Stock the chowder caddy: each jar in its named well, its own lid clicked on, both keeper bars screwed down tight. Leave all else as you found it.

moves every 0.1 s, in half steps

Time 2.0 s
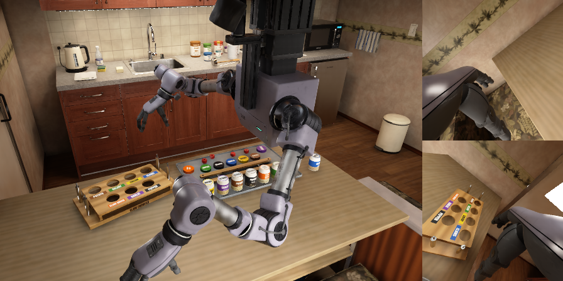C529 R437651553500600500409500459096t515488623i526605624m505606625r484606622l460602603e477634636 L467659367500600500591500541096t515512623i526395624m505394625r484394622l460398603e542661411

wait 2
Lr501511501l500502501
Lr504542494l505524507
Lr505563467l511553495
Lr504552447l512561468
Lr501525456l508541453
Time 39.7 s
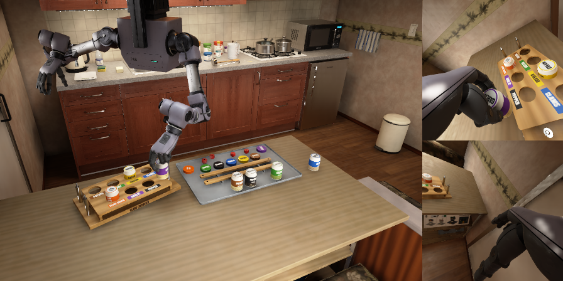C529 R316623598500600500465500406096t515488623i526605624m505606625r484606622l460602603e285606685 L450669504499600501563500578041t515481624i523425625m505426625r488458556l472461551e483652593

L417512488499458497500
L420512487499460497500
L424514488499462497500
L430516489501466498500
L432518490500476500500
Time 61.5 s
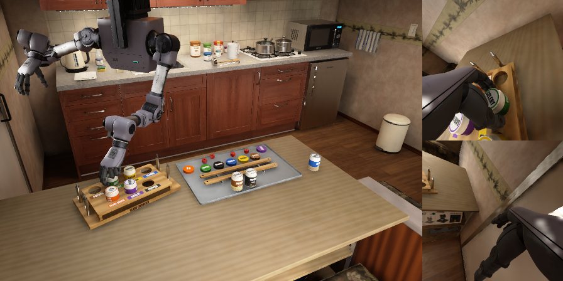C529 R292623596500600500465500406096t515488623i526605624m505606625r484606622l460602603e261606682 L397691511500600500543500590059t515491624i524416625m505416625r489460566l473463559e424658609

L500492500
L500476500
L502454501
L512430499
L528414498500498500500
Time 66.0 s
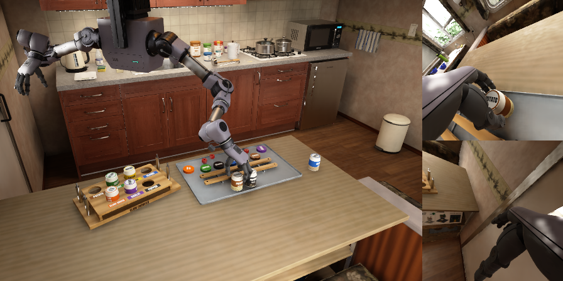C529 R292623596500600500465500406096t515488623i526605624m505606625r484606622l460602603e261606682 L529694520500600500410500543058t515490624i524417625m505417625r489460566l473463560e514628613

L500518500t500491500i499508500m500509500
Lt500489500i499510500m500510500
Lt500493500m500504500
Lt501493499i500502499m500502499r500500499l500500499
Lt502481496i500507498m500507497r500500497l500500498
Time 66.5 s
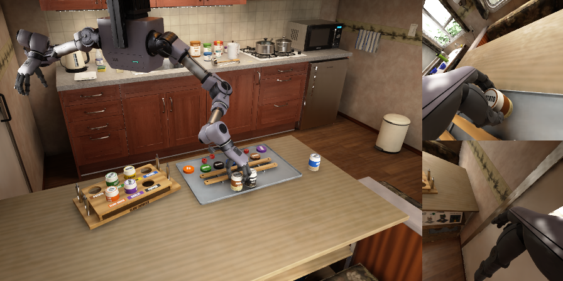C529 R292623595500600500465500406096t515488623i526605624m505606625r484606622l460602603e261606682 L529696520500600500410500543044t515483624i523424626m505424626r489460566l473463559e512630613

Lt503470492i499513497m500513495l500500497
Lr500500497
L500496500t502470492i499517497m500517496r500500497l500500498
L498480499l500500498
L495460497r500500497l500500498
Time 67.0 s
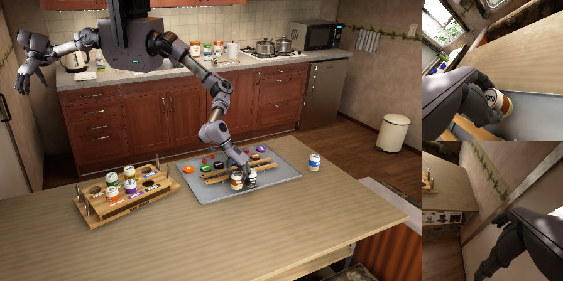C529 R292623596500600500465500406096t515488623i526605624m505606625r484606622l460602603e261606682 L529693520500600500410500543041t514481624i523425625m505425625r489460561l473463555e513629613

L478434494500504500500t503469491m500516495r500500497l500500498
L457418493500512500500
L439424489500524500500r500499497l500499498
L431444487502534501500
L424462488502540501500
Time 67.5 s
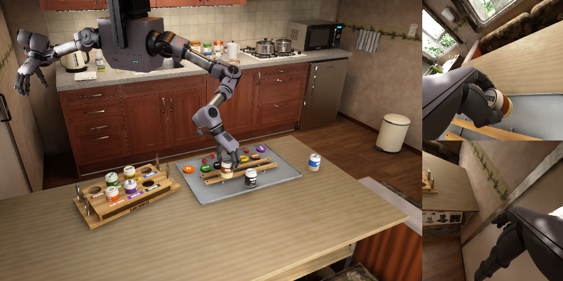C529 R292623596500600500465500406096t515488623i526605624m505606625r484606622l460602603e261606682 L515676518500600500420500559041t514481624i523425625m505425625r488459557l473462553e523610610

L425472489502542501500r500499499l500499498
L426482487499540502500
L425484486499542502500
L423490486500542500500
L426492487500540500500
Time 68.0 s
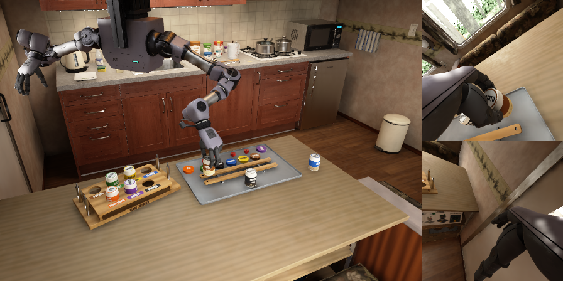C529 R292623595500600500465500406096t515488623i526605624m505606625r484606622l460602603e261606682 L498672516500600500444500583041t514481624i523425625m505425625r488458556l472461551e522613610

L424496488500540500500
L426492487500542500500
L428494488500540500500
L426494487499542502500
L426496487499542502500
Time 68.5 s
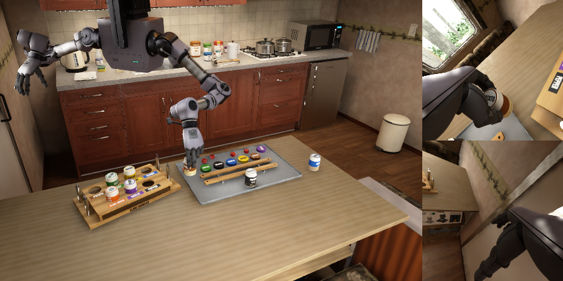C529 R292623596500600500465500406096t515488623i526605624m505606625r484606622l460602603e261606682 L477671513500600500481500598041t514481624i523425625m505425625r488458556l472461551e511631611

L428494488500540500500
L426494487500540500500
L426494487500540500500
L426494487500540500500
L425494489500542500500
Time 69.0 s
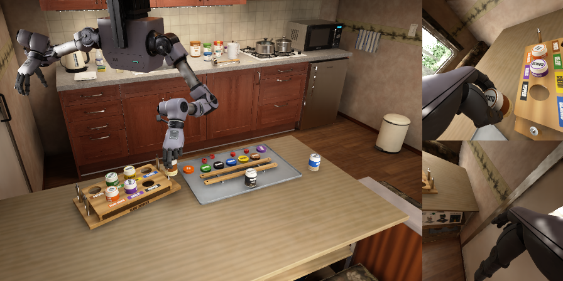C529 R292623596500600500465500406096t515488623i526605624m505606625r484606622l460602603e261606682 L458669510500600500516500599041t514481624i523425625m505425625r488458556l472461551e495644606

L428496488502542501500
L428494488502542501500
L426494487499540502500
L426494487499540502500
L426494487500540500500
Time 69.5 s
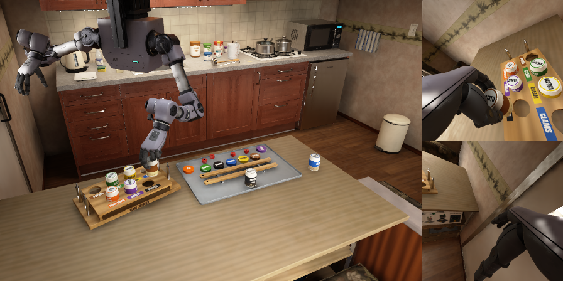C529 R292623596500600500465500406096t515488623i526605624m505606625r484606622l460602603e261606682 L439668507500600500551500586041t514481624i523425625m505425625r488458556l472461551e478651599

L426492487500540500500
L425494489500540500500t504469491r500499499l500499500
L426494487500542500500
L426494487500542500500
L426492487500542500500
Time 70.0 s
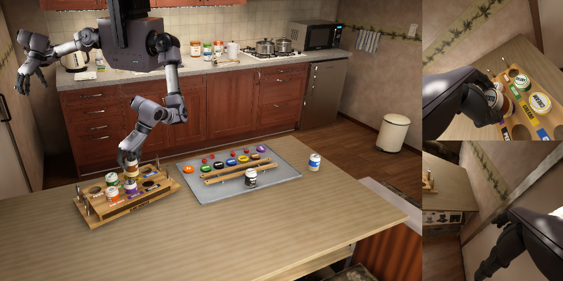C529 R292623595500600500465500406096t515488623i526605624m505606625r484606622l460602603e261606682 L420666504500600500579500562041t515481624i523425625m505425625r488457555l472460551e458652589

L427494490500540500500
L425496489499540502500
L428498488500540500500
L426500487500540500500
L426502487500540500500
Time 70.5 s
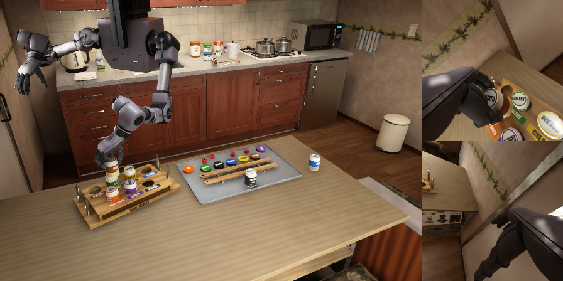C529 R292623595500600500465500406096t515488623i526605624m505606625r484606622l460602603e261606682 L401666502500600500595500530041t515481624i523425625m505425625r488457555l472460551e440647580

L428508488500540500500
L438510491499532502500
L451514492499524502500
L452528493500514500500
L449540491
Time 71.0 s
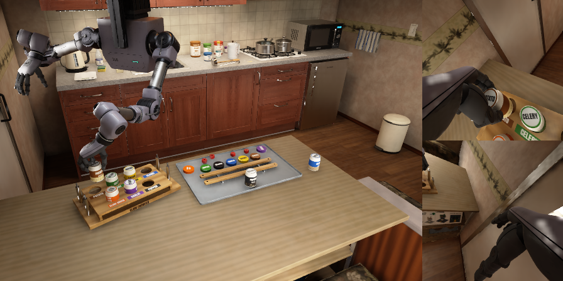C529 R292623595500600500465500406096t515488623i526605624m505606625r484606622l460602603e261606682 L386671499500600500600500507041t515481624i523425625m505425625r488457555l472460551e427639574

L461552495
L479554497
L494540499
L498524499
hold
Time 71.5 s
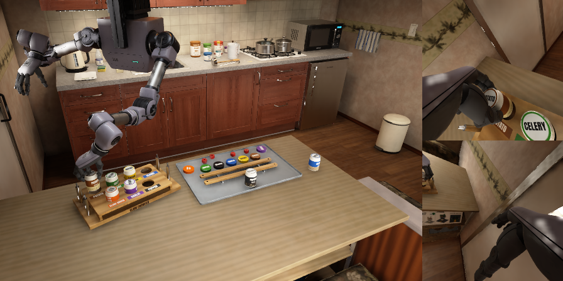C529 R292623596500600500465500406096t515488623i526605624m505606625r484606622l460602603e261606682 L382681499500600500600500508041t515481624i523425625m505425625r488457555l472460551e424639575

hold
L502500501
hold
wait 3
L502502501
L504504502
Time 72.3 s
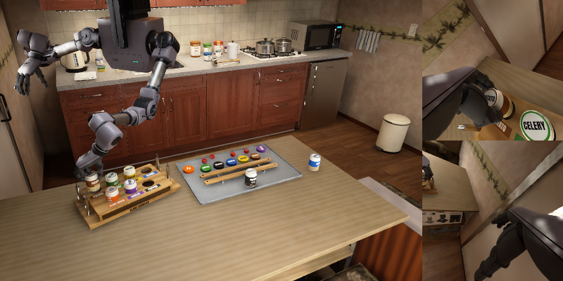C529 R292623596500600500465500406096t515488623i526605624m505606625r484606622l460602603e261606682 L382681499500600500600500508041t515481624i523425625m505425625r488457555l472460551e424639575

L504508502
L502510501
L500514500
L498516499
L500522500
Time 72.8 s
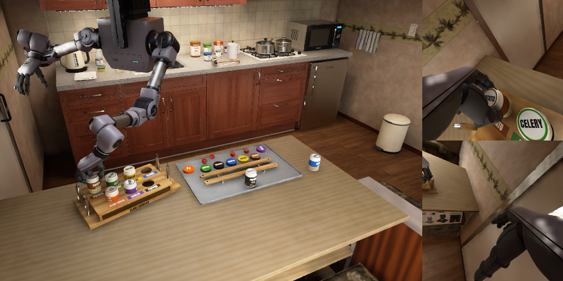C529 R292623596500600500465500406096t515488623i526605624m505606625r484606622l460602603e261606682 L382684499500600500600500508041t515481624i523425625m505425625r488457555l472460551e424639576

L500524500
L500526500
L500522500
L500518500
L500512500
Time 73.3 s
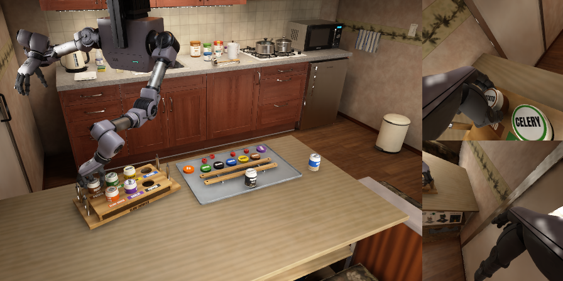C529 R292623596500600500465500406096t515488623i526605624m505606625r484606622l460602603e261606682 L382690499500600500600500508041t515481624i523425625m505425625r488457555l472460551e424639576

L500506500
hold
hold
Lt502484497i499508499m500508498
Lt501500500i500501500m500501500
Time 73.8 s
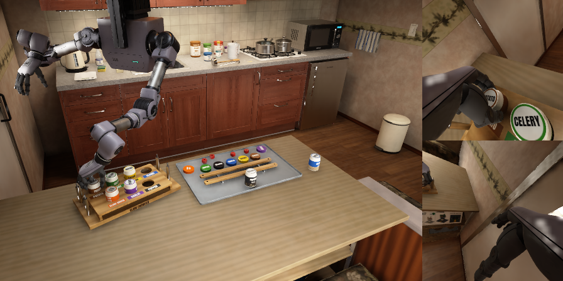C529 R292623596500600500465500406096t515488623i526605624m505606625r484606622l460602603e261606682 L382691499500600500600500508042t515482624i523424625m505425625r488457555l472460551e424639576

Lt500501500i500499500m500499500
hold
Lt499500500i500499500m500499500
Li500499500m500499500
Lt500504500i500495500m500495500r500500501
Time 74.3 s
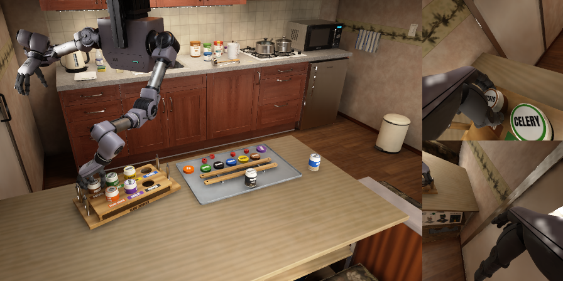C529 R292623596500600500465500406096t515488623i526605624m505606625r484606622l460602603e261606682 L382691499500600500600500508047t514484624i523423625m505423626r488457555l472460551e424640576

Lt500508500i501492500m500492500r500502505l500501504
Lt501507500m500494500r500503506
Lt500504500i500497500r500502508l500501504
Ll500501504
Lt500499500i500501500r500500504l500501504
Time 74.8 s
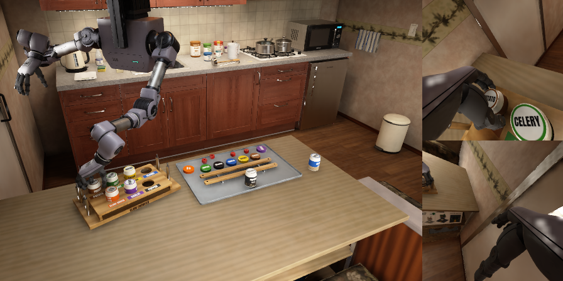C529 R292623596500600500465500406096t515488623i526605624m505606625r484606622l460602603e261606682 L382691499500600500600500508060t515491624i524416625m505416626r489460564l473462557e424639576

Lr500500502
L500498500l500501502
Lr500500501
L500498500
L500486500
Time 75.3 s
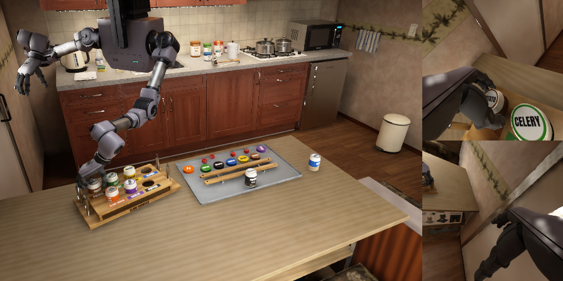C529 R292623596500600500465500406096t515488623i526605624m505606625r484606622l460602603e261606682 L382691499500600500600500508059t515490624i524416625m505416626r489460566l473463559e424640576

L500468500
L503448499
L512434499
L534438498
L565460498
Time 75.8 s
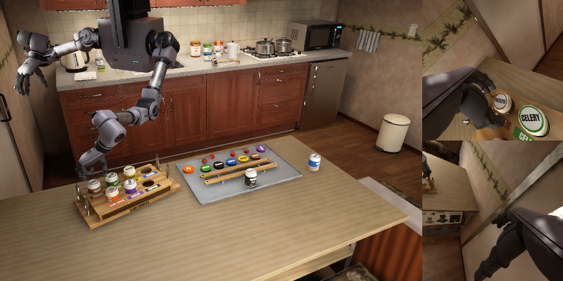C529 R292623595500600500465500406096t515488623i526605624m505606625r484606622l460602603e261606682 L387677499500600500600500508059t515490624i524416625m505416626r489460566l473463559e426640575

L589484498
L605496497
L607502498
L613504496
L610506497
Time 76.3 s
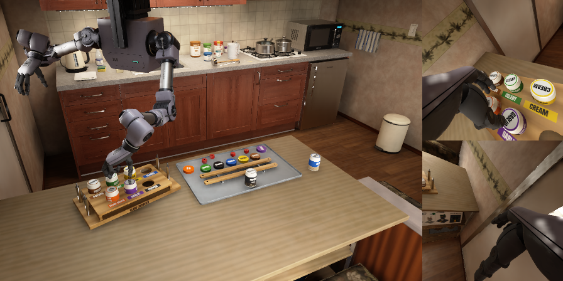C529 R292623596500600500465500406096t515488623i526605624m505606625r484606622l460602603e261606682 L411676498500600500600500508059t515490624i524416625m505416626r489460566l473463559e447642574

L608506496
L605508497
L605508497
L588512497
L563516497
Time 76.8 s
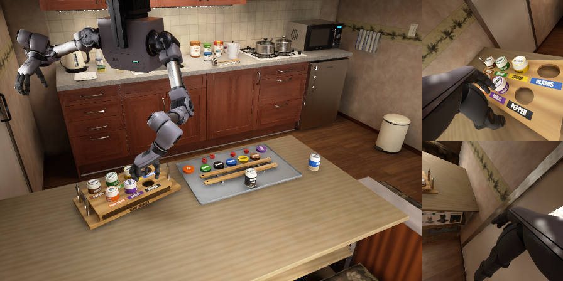C529 R292623595500600500465500406096t515488623i526605624m505606625r484606622l460602603e261606682 L439679496500600500600500508059t515490624i524416625m505416626r489460566l473463559e467639575

L532514497
L513506502
hold
L500500500
hold
hold
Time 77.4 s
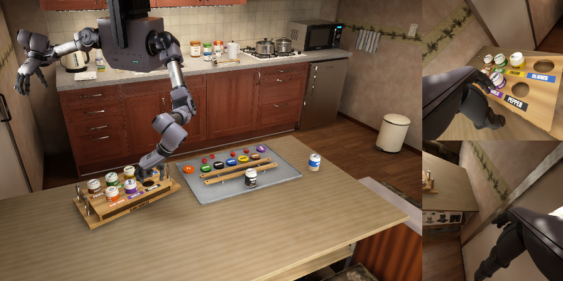C529 R292623596500600500465500406096t515488623i526605624m505606625r484606622l460602603e261606682 L442680496500600500600500508059t515490624i524416625m505416626r489460566l473463559e469638575

B498504504
B493514514
B486527530
B479540544
B474548553
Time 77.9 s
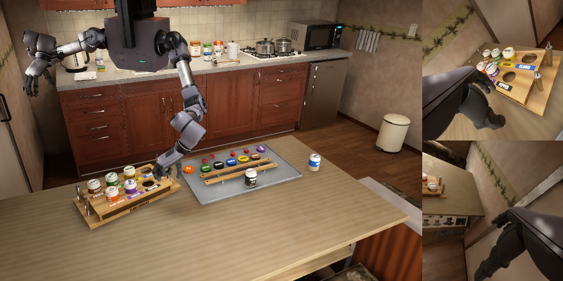C529 R308623589500600500472500404096t515488623i526605624m505606625r484606622l460602603e271606673 L465680501500600500599500515059t515490624i524416625m505416626r489460566l473463559e486638582

B473551556
B473550555
B476544549
B483532535
B491518520
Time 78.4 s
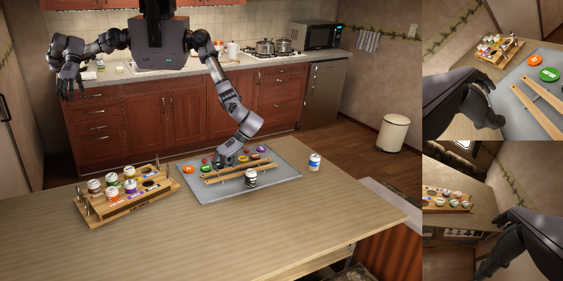C529 R348623579500600500489500401096t515488623i526605624m505606625r484606622l460602603e297606655 L519680521500600500595500533059t515490624i524416625m505416626r489460566l473463559e525638603

hold
hold
hold
hold
hold
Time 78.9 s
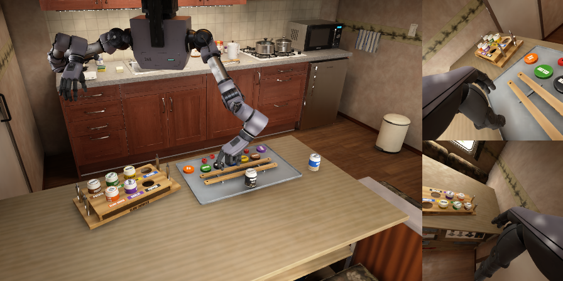C529 R350623579500600500490500400096t515488623i526605624m505606625r484606622l460602603e298606654 L521680522500600500594500533059t515490624i524416625m505416626r489460566l473463559e527638604

L518500504
L541498511
L569498517
L586498523
L591502523
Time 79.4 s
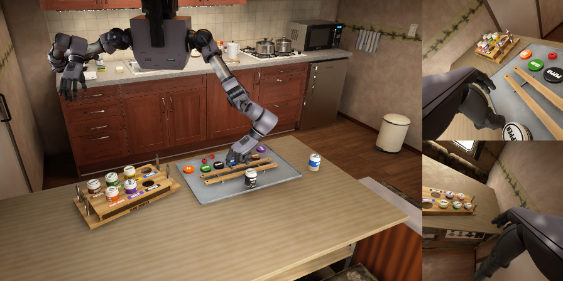C529 R350623579500600500490500400096t515488623i526605624m505606625r484606622l460602603e298606654 L533680525500600500594500533059t515490624i524416625m505416626r489460566l473463559e534635606

L578506521
L549514512
L525520507
L506520501
L502518501
